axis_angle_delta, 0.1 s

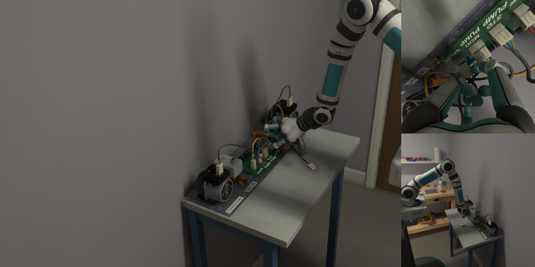R 651 -78 57, 76 9 -64, 65 -6 76, 39, tips 0 28 99, 16 -3 143, 16 22 108, -16 22 108, -17 -6 144. Base. Camera -16 1241 1010, 52 -68 -52, -82 -56 -9

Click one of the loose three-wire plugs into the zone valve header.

position: 0.2 -0.1 -0.2; rotation: -0.99 -0.04 -0.11 0.1; gripper: 3.9; thumb: 0.0 0.0 0.0; index: -1.3 0.0 -0.7; middle: 0.0 0.0 0.0; ring: 0.0 0.1 0.1; little: 1.3 0.4 -0.8
base: 0.0 0.0 0.0
